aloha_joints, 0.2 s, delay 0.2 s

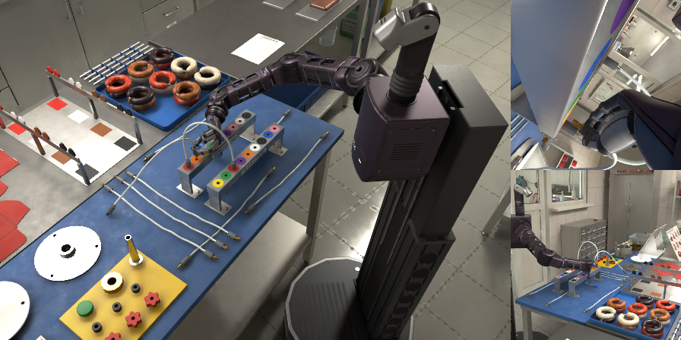R joints 49 57 -66 75 -17 57 -5, 547 -187 141, 79 58 -19, -59 81 4, 10, tips 13 27 105, 20 49 106, 6 51 105, -9 36 47, -18 36 43. Torso joints 751. Base. Camera 447 786 1077, -5 -68 -73, -100 8 0
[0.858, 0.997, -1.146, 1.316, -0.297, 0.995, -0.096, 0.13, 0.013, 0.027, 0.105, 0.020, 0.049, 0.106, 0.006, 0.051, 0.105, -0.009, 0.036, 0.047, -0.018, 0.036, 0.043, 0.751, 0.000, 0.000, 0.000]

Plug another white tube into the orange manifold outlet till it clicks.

[0.831, 0.977, -1.138, 1.284, -0.290, 1.001, -0.134, 0.00, 0.017, 0.046, 0.098, 0.018, 0.037, 0.101, 0.005, 0.044, 0.102, -0.009, 0.036, 0.047, -0.018, 0.035, 0.043, 0.752, 0.000, 0.000, 0.000]
